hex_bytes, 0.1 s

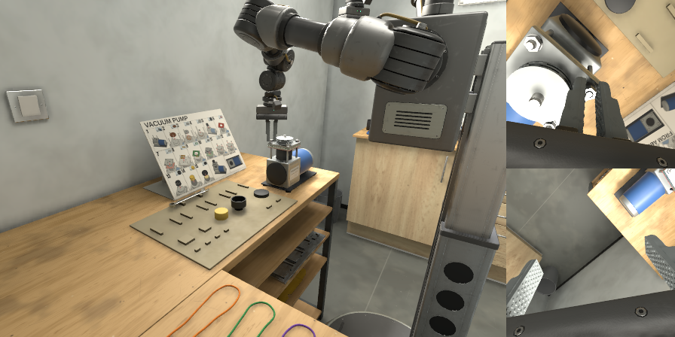R 376 -88 1179, -1 100 0, -91 -1 -41, 110. L 69 248 1030, 0 100 0, -100 0 9, 12. Base. Camera 444, 0 34 94, 100 0 0

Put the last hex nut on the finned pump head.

8008008008008008000007FF8108017F5803A95ECA800800800
